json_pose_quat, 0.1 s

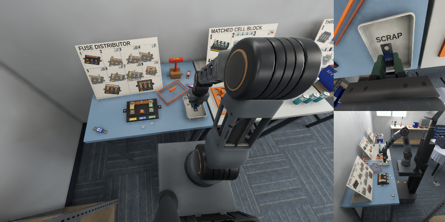R 383 -21 62, -1 0 -100, 5 -100 0, 22. Base. Head -4 60. Camera 6 162 649, 50 -3 -87, -7 -100 0
{"arm": {"position": [0.383, -0.021, 0.062], "rotation": [0.002, -1.000, -0.026, 0.003], "gripper": 0.022}, "base": [0.000, 0.000, 0.000], "head": [-0.068, 1.048]}

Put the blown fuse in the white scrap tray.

{"arm": {"position": [0.383, -0.021, 0.058], "rotation": [0.002, -1.000, -0.028, 0.003], "gripper": 0.000}, "head": [-0.066, 1.047]}
